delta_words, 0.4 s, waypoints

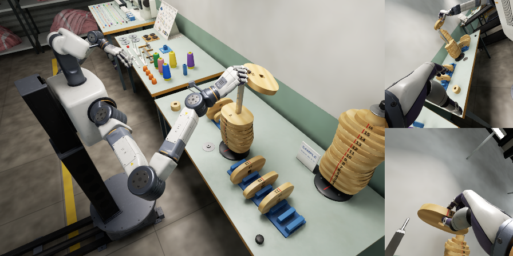R 176 469 764, 85 27 45, 30 -95 -1, 7, tips 17 32 125, 17 63 126, 7 45 63, -10 43 56, -22 41 51. L -459 664 1252, 30 94 -17, -82 34 46, 96, tips 15 12 123, 21 -106 124, 4 -106 125, -13 -107 122, -28 -104 102. Base. Camera 998, -4 69 72, 100 6 0

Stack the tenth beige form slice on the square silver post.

R left 44 up 10 away 60 tipaway 2 ccw 13 tipright 14 close 7t502522493i502479492m500500500r500500500l501500500 L right 0 B500500500
